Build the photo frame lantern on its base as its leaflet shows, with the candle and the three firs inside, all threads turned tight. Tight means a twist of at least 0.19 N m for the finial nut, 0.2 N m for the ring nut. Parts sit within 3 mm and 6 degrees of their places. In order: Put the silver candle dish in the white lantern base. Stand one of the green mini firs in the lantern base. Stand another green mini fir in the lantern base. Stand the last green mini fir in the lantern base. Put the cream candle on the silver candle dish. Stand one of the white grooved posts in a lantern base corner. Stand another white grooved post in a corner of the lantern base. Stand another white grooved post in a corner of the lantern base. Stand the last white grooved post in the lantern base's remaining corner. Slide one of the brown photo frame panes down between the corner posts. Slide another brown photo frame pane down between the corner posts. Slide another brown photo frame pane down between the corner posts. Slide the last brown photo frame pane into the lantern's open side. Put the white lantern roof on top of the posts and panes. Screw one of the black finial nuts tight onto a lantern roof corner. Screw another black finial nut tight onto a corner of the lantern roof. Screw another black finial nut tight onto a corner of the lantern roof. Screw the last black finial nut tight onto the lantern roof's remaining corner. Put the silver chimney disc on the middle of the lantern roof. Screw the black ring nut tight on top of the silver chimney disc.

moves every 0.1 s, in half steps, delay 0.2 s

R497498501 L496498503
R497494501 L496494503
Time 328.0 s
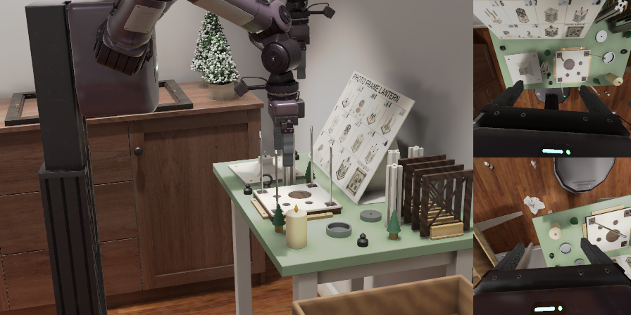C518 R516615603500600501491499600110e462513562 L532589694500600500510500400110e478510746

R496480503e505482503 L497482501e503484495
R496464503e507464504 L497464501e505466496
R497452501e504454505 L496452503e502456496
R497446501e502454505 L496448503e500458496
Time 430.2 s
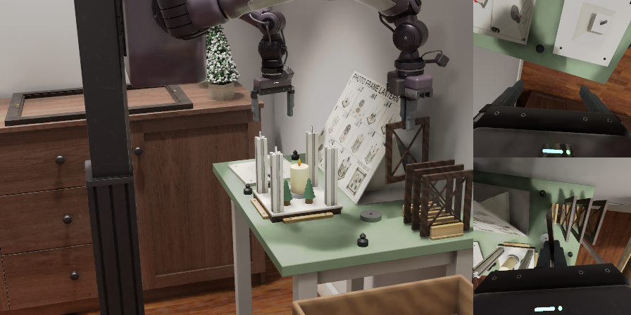C518 R588609640500600500550500414007e537514587 L519638770500600500410500456110e456534789

R416442522499442502500e477456488
R418444531500438500500e479456498
R420448541499436502500e484462509
R422452549499436502500e490466524
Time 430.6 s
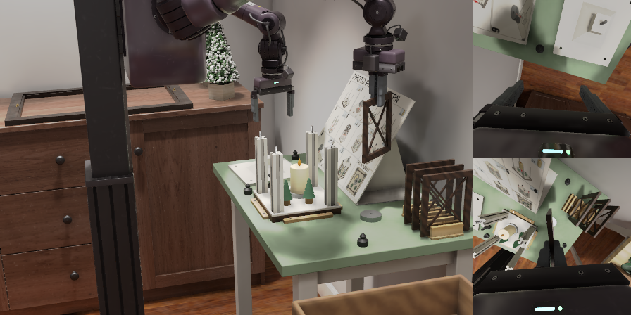C518 R570596644500600500582500443007e531504582 L519638770500600500410500456110e456535789

R427458561499436502500e487456538
R432464568501436503500e484450552
R441478569502442501500e490464558
R450492564500450500500
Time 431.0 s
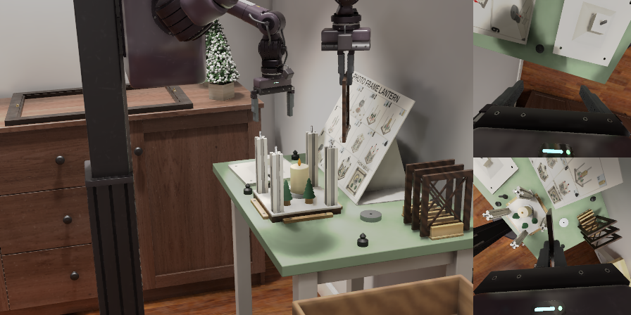C518 R554586656500600500599500489007e528494590 L519638770500600500410500456110e456535789

R468514544500466500500
R483532523502482501500
R495540506e520528513
R499534497e519528508
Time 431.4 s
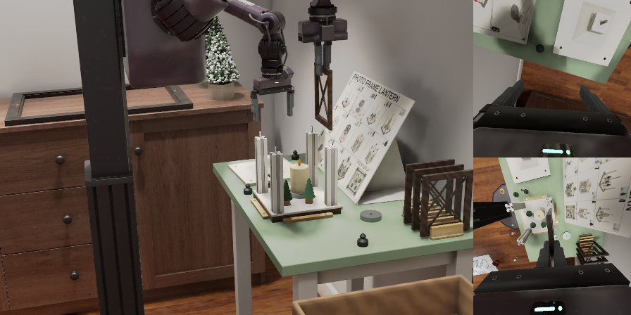C518 R544586669500600499598500522007e529493599 L518638770500600500410500456110e456535789

R497518496500500500500
R496504498
hold
hold
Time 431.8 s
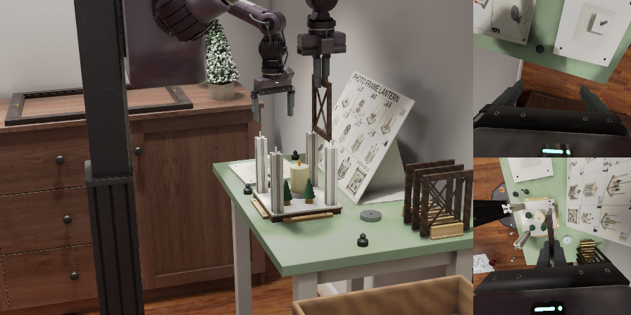C518 R544593669499600500597501524007e531496600 L519638770500600500410500456110e456535789

R497502496
R497508496
R497510496
R496510498
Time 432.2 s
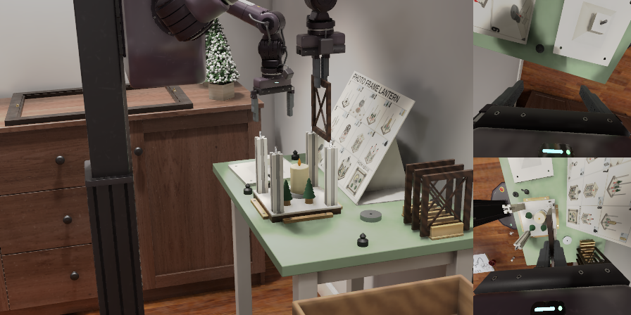C518 R544593669500600500597500523007e531497600 L519638770500600500410500456110e456535789

R496510498
R499508497
R499504497503498499500
hold
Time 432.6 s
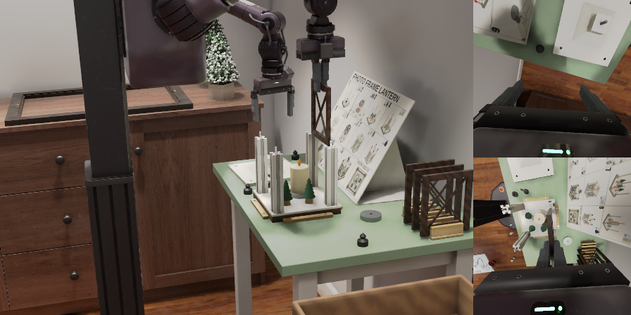C518 R544596669500600499597501523007e532498600 L519638770500600500410500456110e456535789

R497498496500500500500
hold
R498500499
R498510499
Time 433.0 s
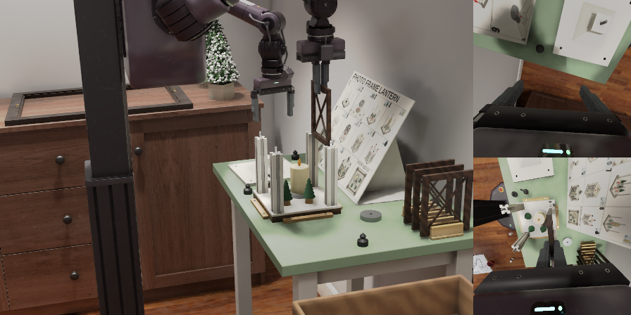C518 R544596669500600500597500524007e532498600 L519638770500600500410500456110e456535789

R497522496
R497542496
R497558496
R499566497
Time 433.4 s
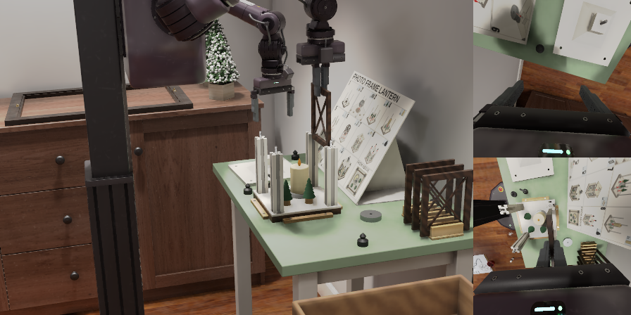C518 R544600669500600500597500524007e534501601 L519638770500600500410500456110e456535789

R499570497
R498572499
R496570498
R497562496
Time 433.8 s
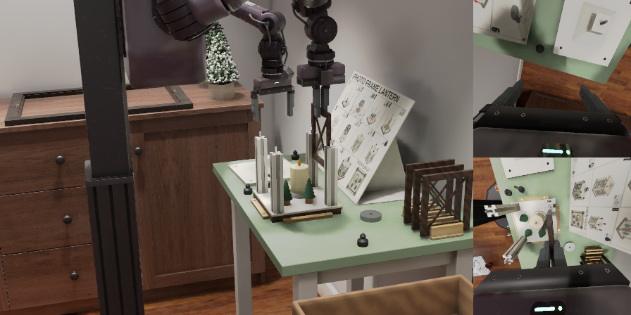C518 R544616669499600500597501524007e538510605 L519638770500600500410500456110e456535789

R497554496
R498540499
R497524496
R499514497
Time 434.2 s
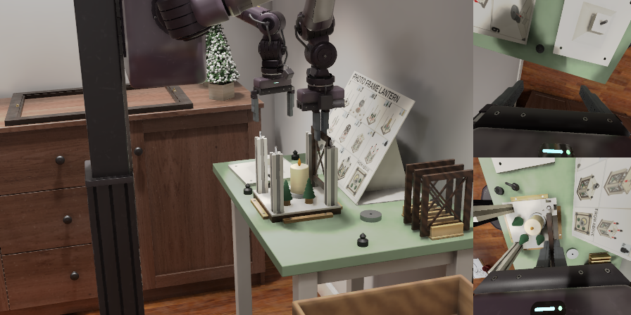C518 R544629669500600500597500524007e540517608 L519638770500600500410500456110e456535789

R499508497
hold
R497500496
hold
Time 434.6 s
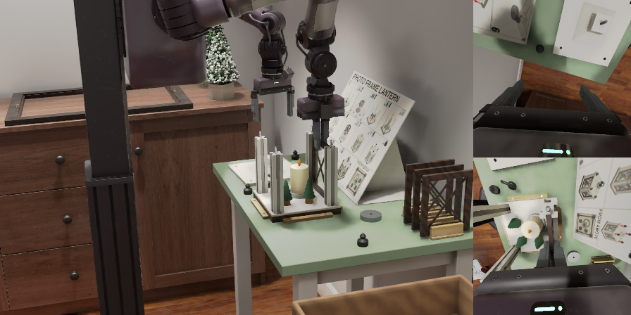C518 R544632669500600500597500524007e540519608 L519638770500600500410500456110e456535789

hold
R498500499500500500515
hold
hold
hold
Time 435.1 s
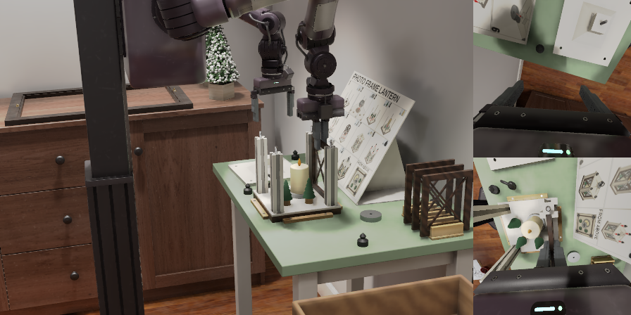C518 R544632669500600500597500524007e540519608 L519638770500600500410500456110e456535789

hold
hold
R497490496
R497476496
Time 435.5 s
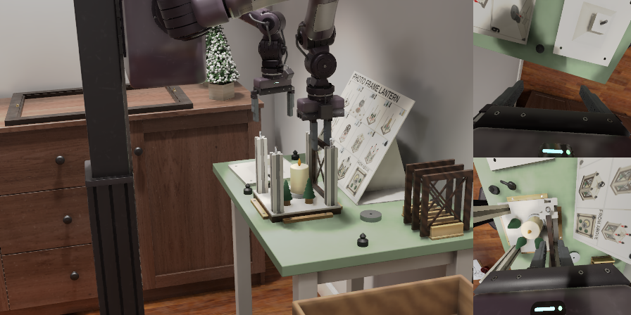C518 R544633669500600500597500524022e540519608 L519638770500600500410500456110e456535789

R499460497e493472496
R499448497
R510448489500510500500
R531462476500526500500
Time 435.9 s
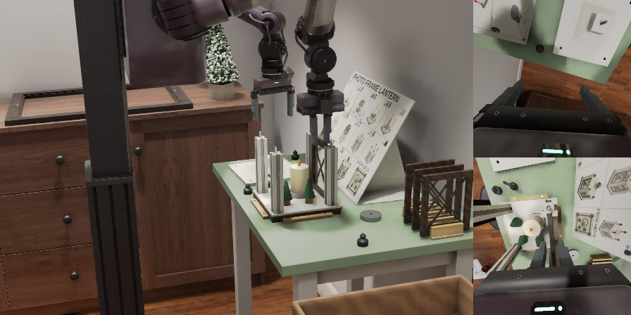C518 R544626669500600500597500524022e539513606 L519638770500600500410500456110e456535789

R554474463502540501500
R571484451502554501500
R579490444500562500500
R581494441499564502500
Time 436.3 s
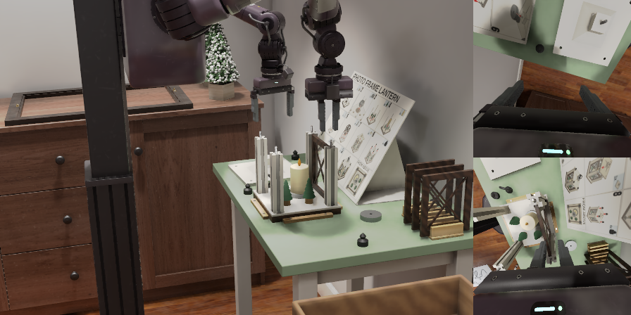C518 R553619663500600501600500501022e538512598 L519638770500600500410500456110e456535789

R583498442500564500500
R582500444498564499500
R583504442498564499500
R583508442500564500500
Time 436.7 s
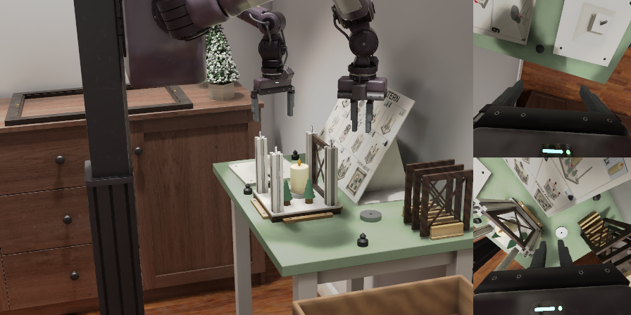C518 R572618651499600501588501453022e538516592 L519638770500600500410500456110e456535789

R582510444501564498500
R582512444499562497500
R574518446498558499500
R563526454500550500500
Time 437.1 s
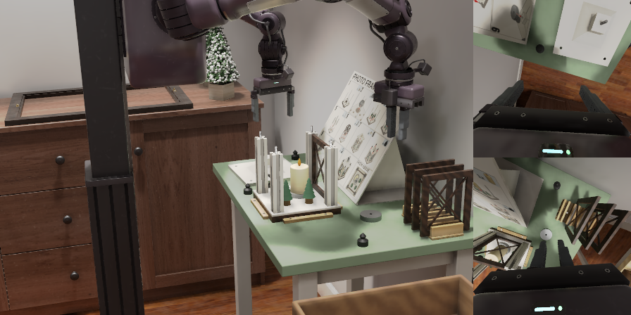C518 R591620639500600501555501416022e540522592 L519638770500600500410500456110e456535789

R544528469501534498500
R520526483499516497500
R505518496
hold
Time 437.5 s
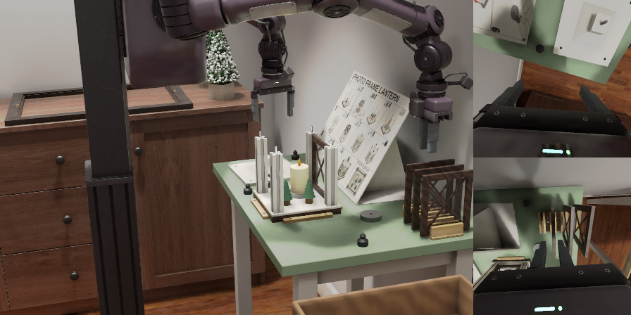C518 R603626631499600500525501403022e542529597 L519638770500600500410500456110e456535789

R496500498500500500500
hold
hold
R496506498
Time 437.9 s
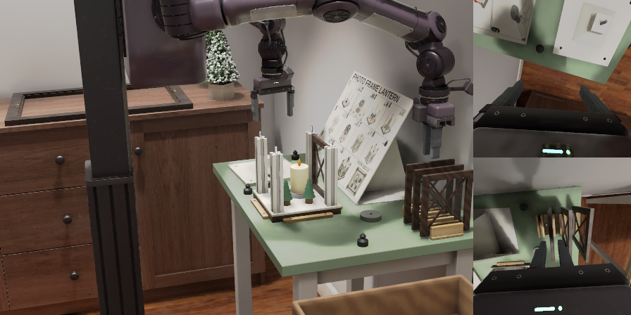C518 R604627631500600500524500403022e542530597 L519638770500600500410500456110e456535789

R496516500501502498500
R496528500
R496534498
R497530496
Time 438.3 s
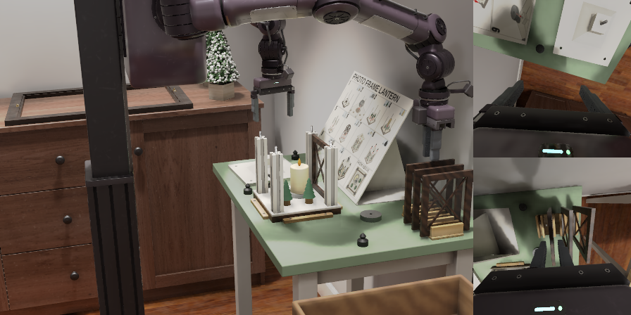C518 R604630631500600500523500403022e542532597 L519638770500600500410500456110e456535789

R497520496
R496510498
R496502498
hold
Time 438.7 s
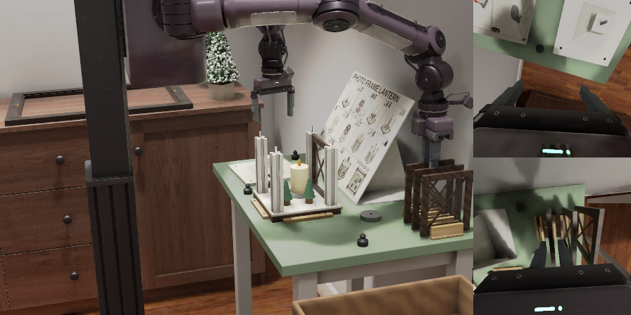C518 R604636631500600500523500403022e542535598 L519638770500600500410500456110e456535789

R497498496500500500478
hold
hold
hold
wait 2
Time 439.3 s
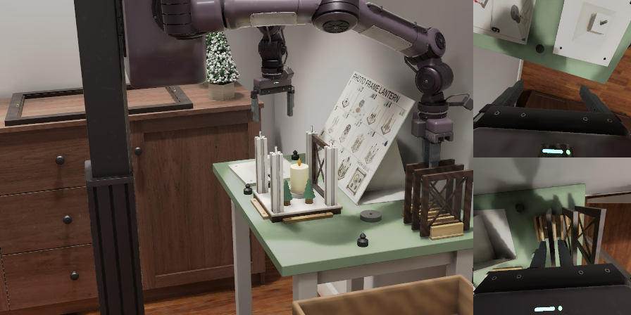C518 R604636631500600500523500403013e542535599 L519638770500600500410500456110e456535789

hold
hold
R496482498
R496460498
R496430500
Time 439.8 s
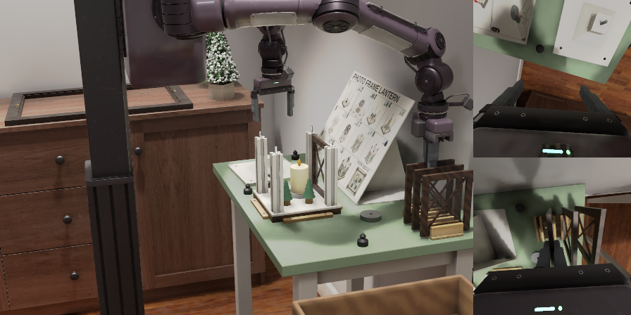C518 R604636631500600500523500403007e542534598 L519638770500600500410500456110e456535789

R488408501
R476398508
R462402521
R448410529
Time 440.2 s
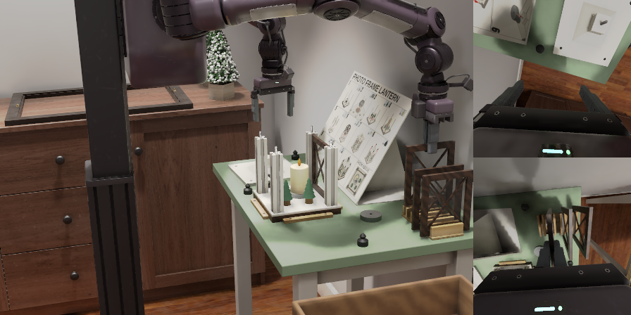C518 R602620632501600500523500403007e540524593 L519638770500600500410500456110e456535789

R437420537e484446492
R430430542e480438499
R425436544e479444500
R419442546e479448505
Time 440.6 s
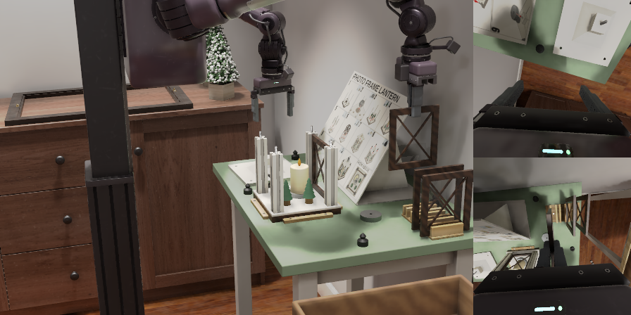C518 R591601639501600500523500403007e536511589 L519638770500600500410500456110e456535789

R418450549e481454510
R417456551e481456515
R414460552e481458519
R413464554e479458523
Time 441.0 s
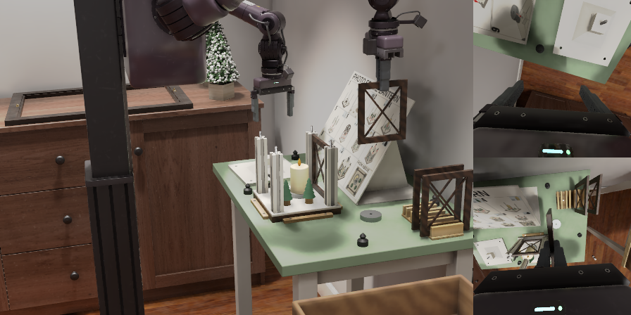C518 R573588650501600500523500403007e531500590 L519638770500600500410500456110e456535789

R410470554e484466526
R410474554e490478527
R410480554
R410486554
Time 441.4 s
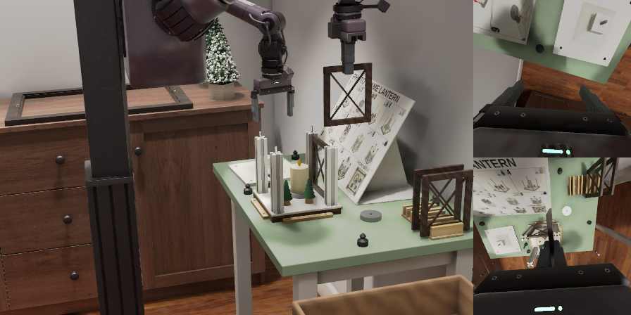C518 R554581662500600500523500403007e527492594 L519638770500600500410500456110e456535789

R409494554
R411508553
R418520549
R441538535
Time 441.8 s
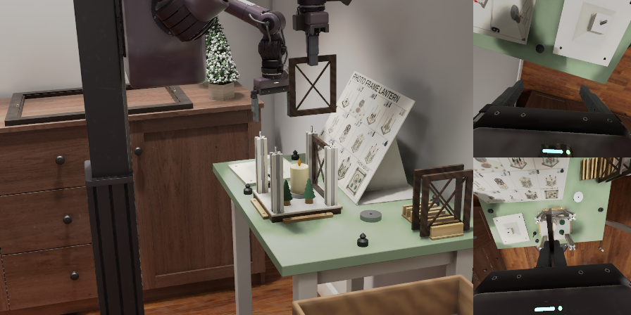C518 R534579675500600500523499403007e528491603 L519638770500600500410500456110e456535789

R466550518e512520533
R486548506e511518522
R496538498
R497522496
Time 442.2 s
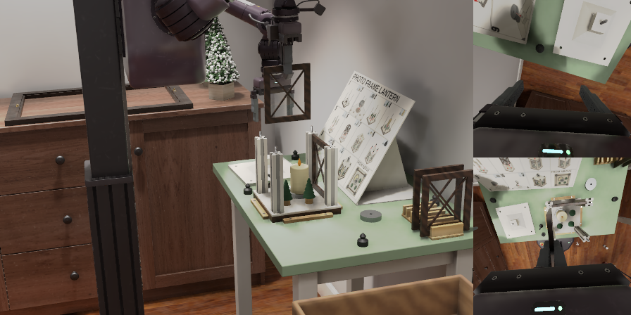C518 R523588682500600499523499403007e530495611 L519638770500600500410500456110e456535789

R497506496
hold
hold
R499502497501498498500
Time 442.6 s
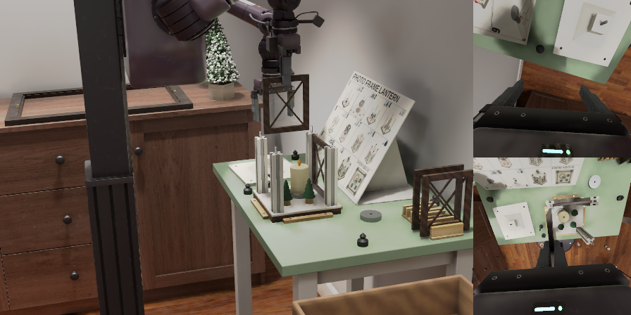C518 R523593682500600500523500403007e531496612 L519638770500600500410500456110e456535789

R497508496
R496510498
R496512498502500501500
R497510496
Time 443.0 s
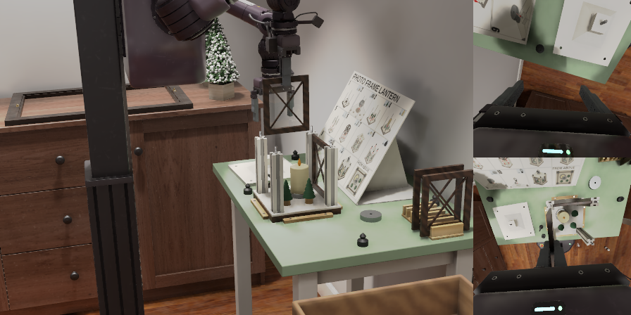C518 R523594682501600500524500403007e531497612 L519638770500600500410500456110e456535789

R499508497
R499504497
hold
hold
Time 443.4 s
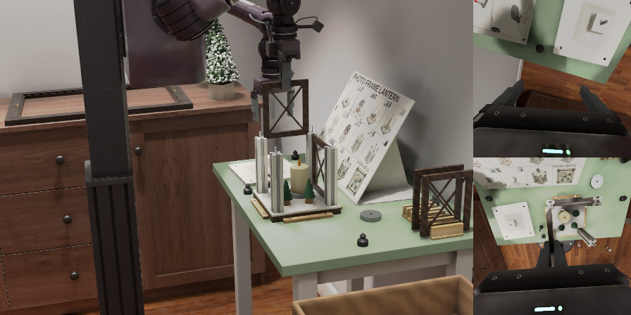C518 R523596682500600501524501403007e532498612 L519638770500600500410500456110e456535789

R496510498
R497522496
R499542497
R499558497
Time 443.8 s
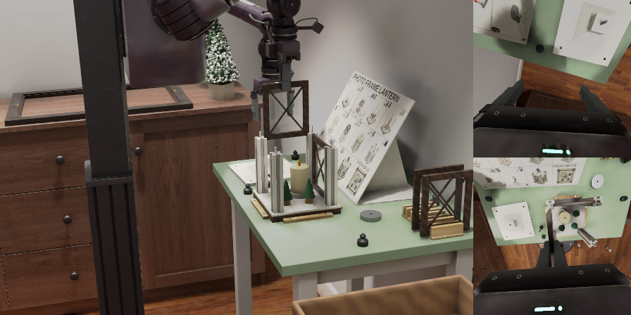C518 R523598682500600501524501403007e533500613 L519638770500600500410500456110e456535789

R498568499
R498570499
R497570496e509536525
R497568496
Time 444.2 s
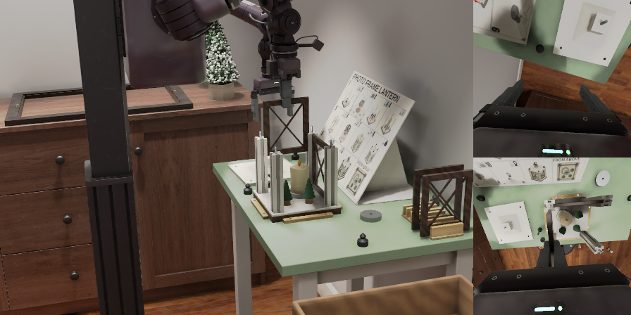C518 R523612682500600500524500403007e536508617 L519638770500600500410500456110e456535789

R497562496
R497554496
R499540497
R499524497
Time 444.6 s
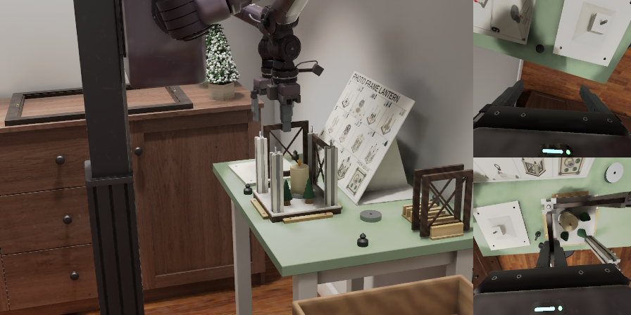C518 R523627682500600500524500403007e538516622 L519638770500600500410500456110e456535789

R499514497
R497508496
R496504498
hold
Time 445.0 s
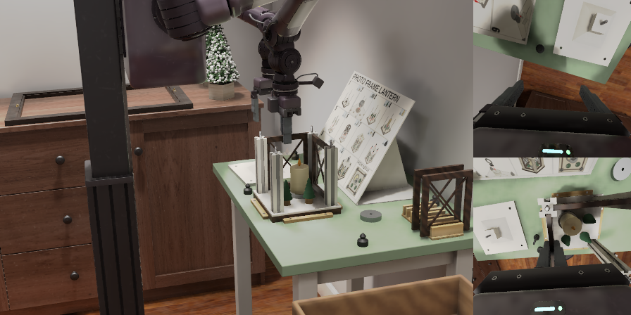C518 R523632682500600501524501403007e538519623 L519638770500600500410500456110e456535789

hold
R496502498500500500515
hold
hold
hold
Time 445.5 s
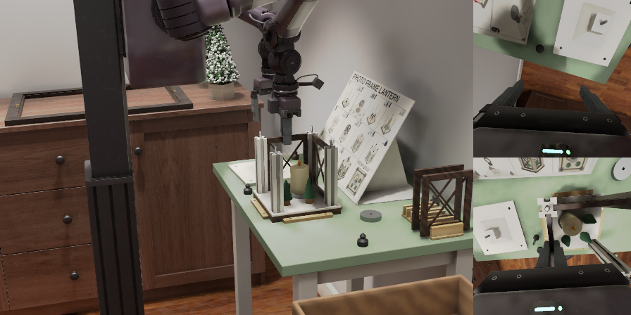C518 R523632682500600500524500403007e538519623 L519638770500600500410500456110e456535789

hold
hold
R499496497
R499480497
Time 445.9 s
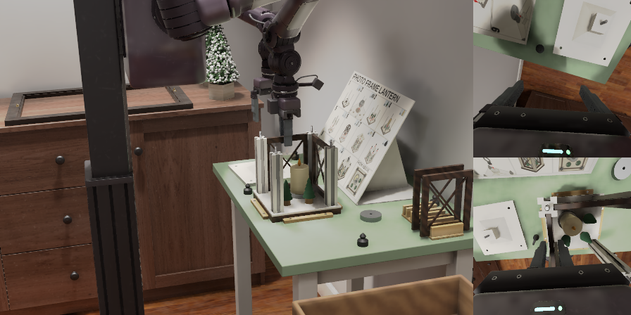C518 R523633682500600500524500403022e538519623 L519638770500600500410500456110e456535789

R499464497
R500452496
R506446492
R529456475e495466466
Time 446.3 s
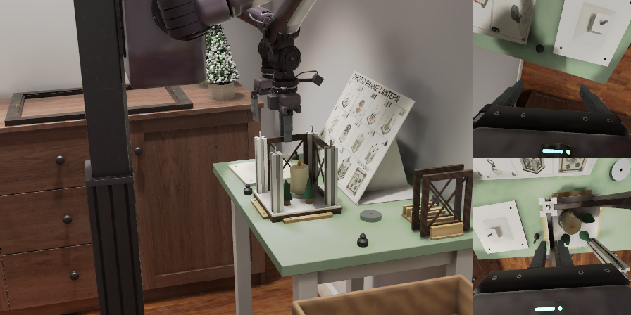C518 R523628682500600500524500403022e538515621 L519638770500600500410500456110e456535789

R552472457
R570482444
R582488435
R585492434
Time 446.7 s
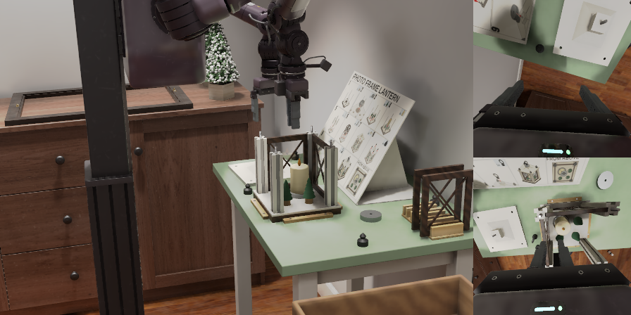C518 R531619676500600500524500403022e537509610 L518638770500600500410500456110e456535789

R582494435
R584496436
R585498434e500512457
R585500434e504530457
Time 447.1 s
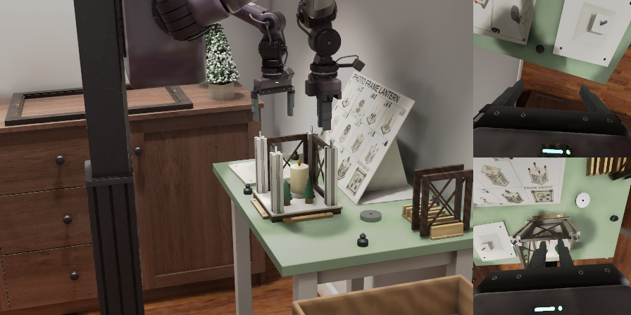C518 R551618661500600501524501403022e537509597 L519638770500600500410500456110e456535789

R583502433e503532463
R583504433e503532472
R585504434e505530482
R584506436e508534493
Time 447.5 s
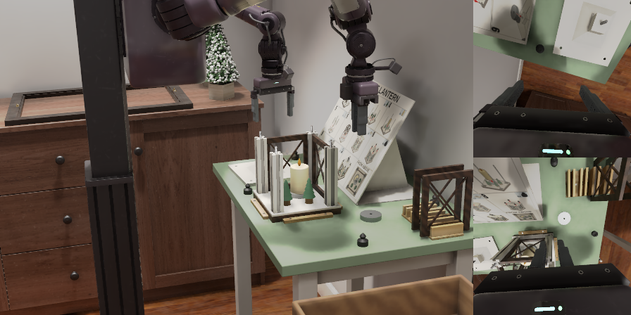C518 R570618647500600501524501403022e537515588 L519638770500600500410500456110e456535789

R582510435e509534500
R583512433
R584512436e514534525
R574518442498500499500e515538533
